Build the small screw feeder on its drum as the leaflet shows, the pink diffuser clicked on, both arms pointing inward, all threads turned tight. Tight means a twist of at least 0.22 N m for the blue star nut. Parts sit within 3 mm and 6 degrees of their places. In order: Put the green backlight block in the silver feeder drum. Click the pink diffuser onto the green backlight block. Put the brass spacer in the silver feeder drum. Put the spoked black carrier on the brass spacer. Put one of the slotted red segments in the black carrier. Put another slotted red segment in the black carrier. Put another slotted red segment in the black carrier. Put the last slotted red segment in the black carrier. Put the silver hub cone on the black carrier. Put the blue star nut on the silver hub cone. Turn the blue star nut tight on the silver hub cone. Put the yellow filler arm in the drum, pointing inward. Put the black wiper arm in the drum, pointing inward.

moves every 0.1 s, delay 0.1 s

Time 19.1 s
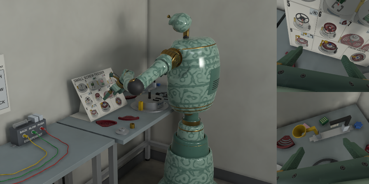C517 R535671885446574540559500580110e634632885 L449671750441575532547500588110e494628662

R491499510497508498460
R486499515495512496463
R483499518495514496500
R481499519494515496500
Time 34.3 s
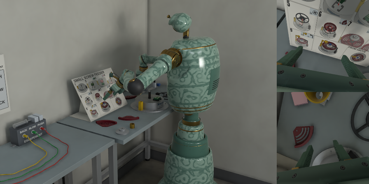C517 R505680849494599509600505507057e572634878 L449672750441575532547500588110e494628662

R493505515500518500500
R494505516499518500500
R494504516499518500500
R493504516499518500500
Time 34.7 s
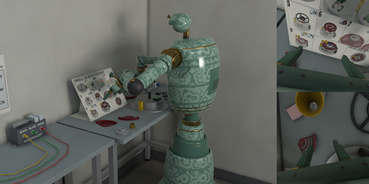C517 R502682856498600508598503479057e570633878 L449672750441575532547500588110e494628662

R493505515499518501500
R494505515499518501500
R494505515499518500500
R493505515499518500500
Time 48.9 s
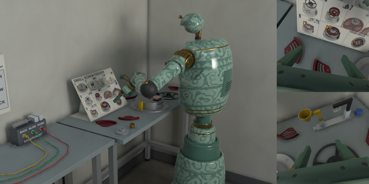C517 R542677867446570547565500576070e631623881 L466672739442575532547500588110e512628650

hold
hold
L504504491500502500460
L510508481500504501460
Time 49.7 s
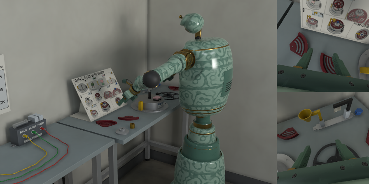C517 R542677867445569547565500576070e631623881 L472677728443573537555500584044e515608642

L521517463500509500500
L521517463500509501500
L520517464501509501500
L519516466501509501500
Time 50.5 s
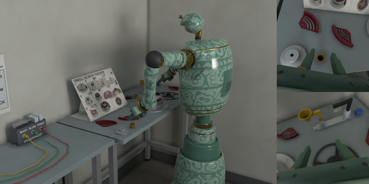C517 R542677867445569547565500576070e631623881 L489690699453572551573500568044e518585640

hold
hold
L498509503
L496520506
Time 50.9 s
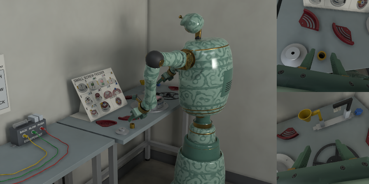C517 R542677867446569547565500576070e631623881 L489691698453572551574500567044e518586640

L496523505
L498519502
L500511501
hold
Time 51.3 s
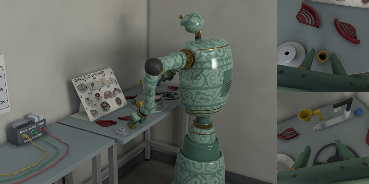C517 R542677867446569547565500576070e631623881 L488700700453572552574500567044e517596640

hold
L500499500500500500460
L500500499500500500460
L500500500500500500464
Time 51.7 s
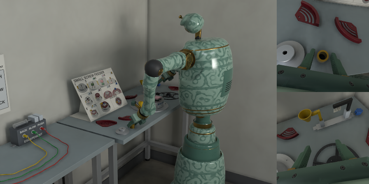C517 R542677867445569547565500576070e631623881 L488701700453572551574500567036e517597640

hold
hold
hold
L500487502
L499475507
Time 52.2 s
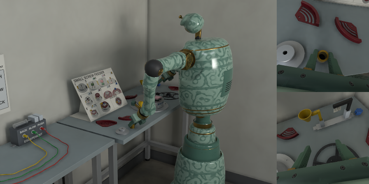C517 R542677867446569547565500576070e631623881 L488700700453572551574500567029e517597640

L495473523
L492477541500500501500
L491483550
L491488552
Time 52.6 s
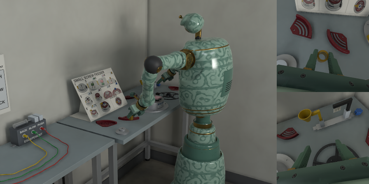C517 R542677867446569547565500576070e631623881 L485690713453572551574501567029e517592641

L492489553
L494488553
L499487553e497561515
L505487553e493559525
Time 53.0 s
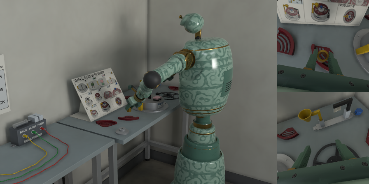C517 R542677867446569547565500576070e631623881 L482685736453572551574501567029e516612642

L512487553
L517486551
L523486548
L527486546
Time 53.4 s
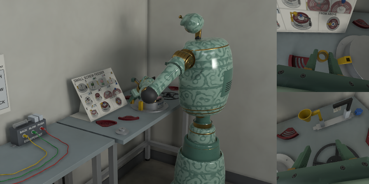C517 R542677867446569547565500576070e631623881 L488679759453572551574500567029e512638656

L529486544
L530486543
L531486543
L531486543e514528563
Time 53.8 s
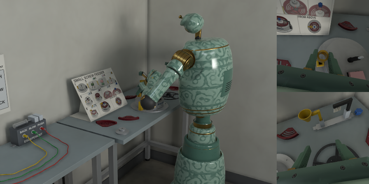C517 R542677867446569547565500576070e631623881 L501674778453572551574500567029e512656680

L530486542e519523563
L529487541
L525489534
L518491524
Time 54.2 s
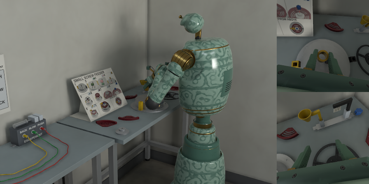C517 R542677867446569547565500576070e631623881 L513668797453572551574501567029e520666708

L510495512
hold
L500499500
hold
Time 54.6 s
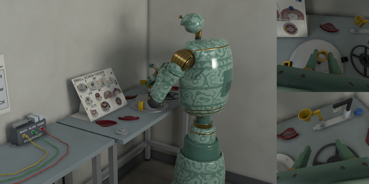C517 R542677867446569547565500576070e631623881 L517667801453572551574501567029e524667717

L501500499
L501502498
L501503497
L501504497
L501505498
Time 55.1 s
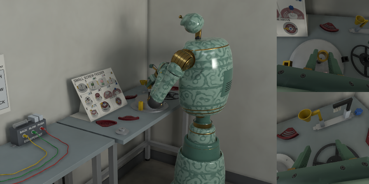C517 R542677867445569547565500576070e631623881 L517667801453572551574501567029e523667716

L501505499
L501505500
L500505500
L500504500
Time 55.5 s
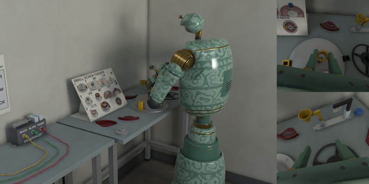C517 R542677867445569547565500576070e631623881 L517670801453572551574501567029e523667714

L500504499
L500505499
L501505500
L500505500
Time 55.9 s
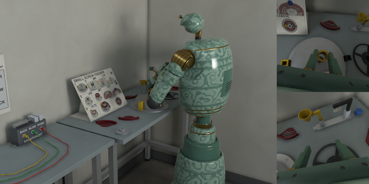C517 R542677867445569547565500576070e631623881 L517672800453572551574500567029e522667713

L500505500
L500505499
L501504499
L501505500
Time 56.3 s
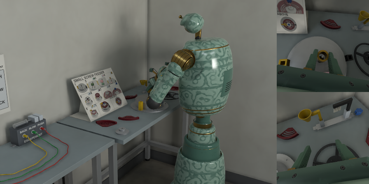C517 R542677867445569547565500576070e631623881 L517675800453572551574501567029e522667712

L500505500
L500504500
L500504500
L500505500
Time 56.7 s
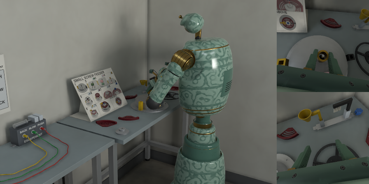C517 R542677867445569547565500576070e631623881 L517677801453572551574500567029e521667711

L500505499
L501505499
L501505500
L500505500
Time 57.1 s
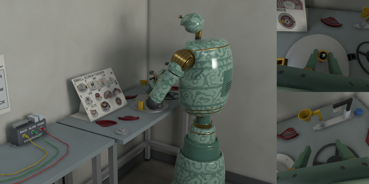C517 R542677867445569547565500576070e631623881 L517679800453572551574501567029e521667710

L500505499
L500505499
L501505500
L501504500
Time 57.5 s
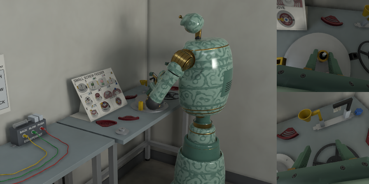C517 R542677867445569547565500576070e631623881 L517682800453572551574500567029e520666709

L500504500
L500505500
L500505500
L500506500
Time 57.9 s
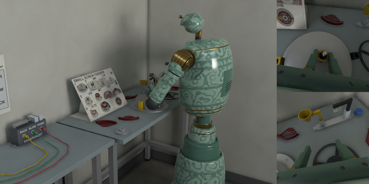C517 R542677867445569547565500576070e631623881 L517684800453572551574500567029e520666708

L500505500
L500505500
L500504500
L500503500
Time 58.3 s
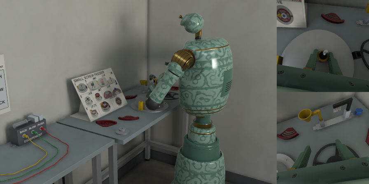C517 R542677867445569547565500576070e631623881 L517686800453572551574501567029e520666707

L500504500
L500500500500500500500
hold
hold
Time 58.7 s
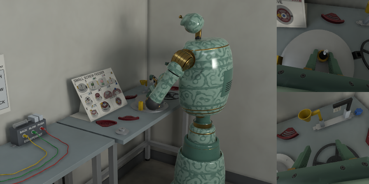C517 R542677867446569547565500576070e631623881 L517686800453572551574500567029e520666707

hold
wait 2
R505503498500504500476 L500500500500500500510
R510507495500509500500
R514511493500514500500
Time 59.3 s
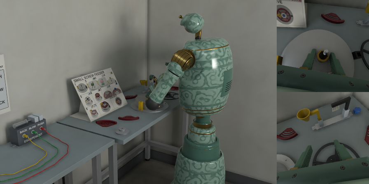C517 R544678866448569549568500573048e631624881 L517687800453572551574500567039e520666707

R517513492501517500500
R519514491501518500500
R520514491501519500500 L501497500
R520515491501519500500 L501487500
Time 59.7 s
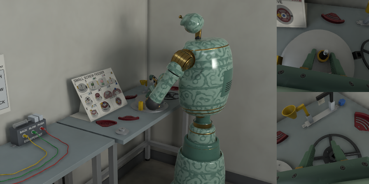C517 R551683863461569561584500554046e626632877 L517686800453572551574500567039e520666707

R519514491501518501500 L500474499500499500500
R516512491501515500500 L499461499500498500500
R512509493501511500500 L498452498500497500487
R507505497500506500500 L492449494500496501500
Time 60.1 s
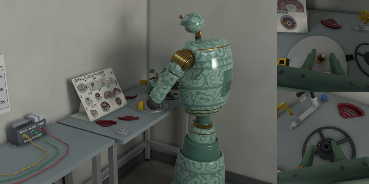C517 R559689859477568569595500532046e624644871 L517673800452572551573500569039e522667711

L485451489500495501500
L473463481501494501500
L463478474501492501500
L458495470501492501500
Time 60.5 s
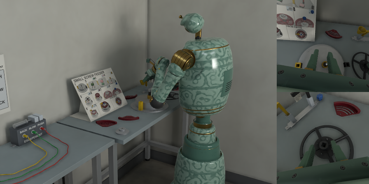C517 R560690859479568570596500529046e624646869 L508655794448571548567500574026e527668720

L458508468501493502500
L459513465501493502500
L462514462501493501500e487489447
L466514460500493501500
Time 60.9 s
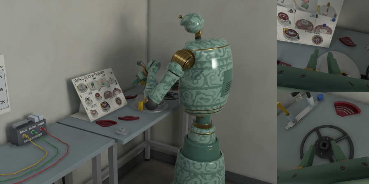C517 R560690858479568570596500529046e624646869 L490658780442569543559500581026e518665703

L468515459500493501500
L470515456501493501500
L473515454501493502500
L475515454501493502500e509477449
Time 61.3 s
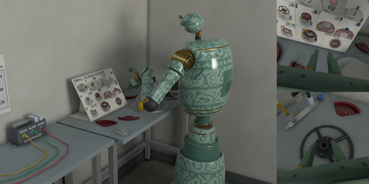C517 R560690859479568570596500529046e624646869 L476665761437568537550500587026e516658679

L476516454500493501500e511475453
L476516453500493501500e510471456
L475515453500493501500e509468460
L476516454501493501500e509468466
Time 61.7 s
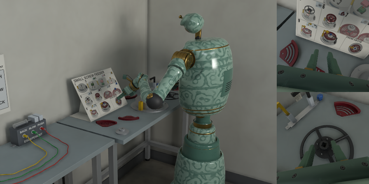C517 R560690858479568570596500529046e624646869 L465672741432566530541500591026e520647657

L477518455501493501500e510471472
L479525459500494501500
L483531466500495501500
L490533480500496501500
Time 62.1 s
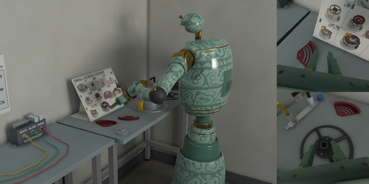C517 R560690858479568570596500529046e624646869 L455682723428565525532500595026e524634645

L497529492
L500517499
hold
L501500500
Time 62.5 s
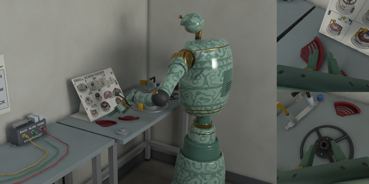C517 R560690859479568570596500529046e624646869 L453692719427565523530500595026e527638645

hold
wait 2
R498508508
R496516515500499501500
R497519513
